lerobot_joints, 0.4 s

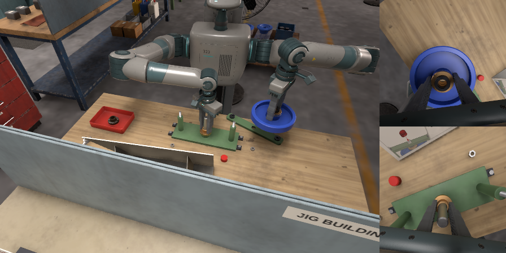R joints 105 19 -95 114 -78 84 -50, 490 -10 53, 0 0 -100, -60 -80 0, 31. L joints 115 49 -87 114 114 -103 -52, 502 255 193, 0 0 -100, 87 -50 0, 56. Torso joints 572. Base. Camera 1251 55 813, -70 -13 -70, -17 99 -1
{"right_j1.pos": 104.7, "right_j2.pos": 19.0, "right_j3.pos": -95.0, "right_j4.pos": 113.8, "right_j5.pos": -77.7, "right_j6.pos": 84.3, "right_j7.pos": -49.7, "right_grip.pos": 24, "left_j1.pos": 114.7, "left_j2.pos": 49.3, "left_j3.pos": -86.9, "left_j4.pos": 113.8, "left_j5.pos": 113.9, "left_j6.pos": -103.0, "left_j7.pos": -52.1, "left_grip.pos": 43, "t1.pos": 572.5, "forward.pos": 0.0, "left.pos": 0.0, "turn_left.pos": 0.0}

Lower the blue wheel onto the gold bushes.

{"right_j1.pos": 104.6, "right_j2.pos": 19.0, "right_j3.pos": -95.0, "right_j4.pos": 113.8, "right_j5.pos": -77.7, "right_j6.pos": 84.4, "right_j7.pos": -49.6, "right_grip.pos": 47, "left_j1.pos": 114.8, "left_j2.pos": 49.2, "left_j3.pos": -86.8, "left_j4.pos": 113.7, "left_j5.pos": 114.0, "left_j6.pos": -103.2, "left_j7.pos": -52.1, "left_grip.pos": 35, "t1.pos": 572.8, "forward.pos": -0.1, "left.pos": 0.0, "turn_left.pos": 0.0}
